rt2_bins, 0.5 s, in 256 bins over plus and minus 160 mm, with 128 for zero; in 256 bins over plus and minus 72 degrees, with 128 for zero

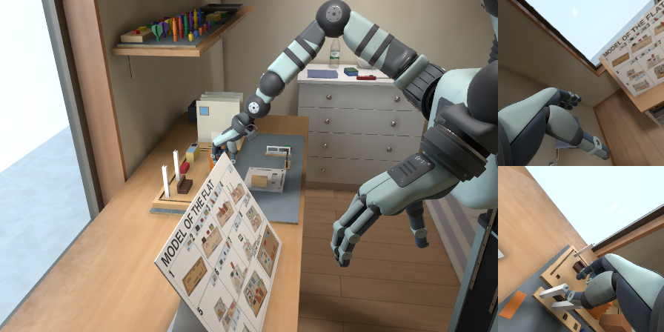R 581 -352 918, 0 1 -100, 96 -27 0, 15, tips 12 20 105, 13 59 105, 6 37 62, -8 34 55. L 434 357 1160, 0 0 -100, -100 0 0, 81, tips 13 10 103, 18 -89 104, 3 -89 105, -11 -90 102. Base. Camera 624 717 1458, -10 -88 -46, -99 11 -1

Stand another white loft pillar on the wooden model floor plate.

0 127 129 116 127 128 128 207 128 128 128 128 128 128 128 128 128 128 128 128 128 128 128 128 128 128 0 128 128 128 128 128 128 128 128 128 128 128 128 128 128 128
